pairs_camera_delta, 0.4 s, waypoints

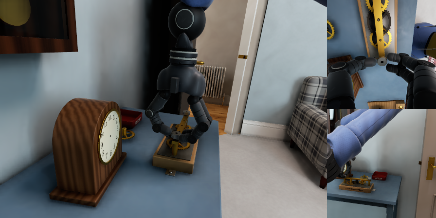R 30 69 482, -7 95 32, 92 18 -35, 24, tips 0 -24 158, 15 22 160, -15 23 160. Base. Camera 299, 7 -95 -32

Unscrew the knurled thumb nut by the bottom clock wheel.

position x=+1 y=+0 z=+1 rotation rx=-3.0 ry=+42.7 rz=+14.7 thumb thumb_x=+0 thumb_y=+0 thumb_z=+0 index index_x=+0 index_y=+1 index_z=+0 middle middle_x=+0 middle_y=+0 middle_z=+0 | base forward=+0 left=+0 turn_left=+0.0
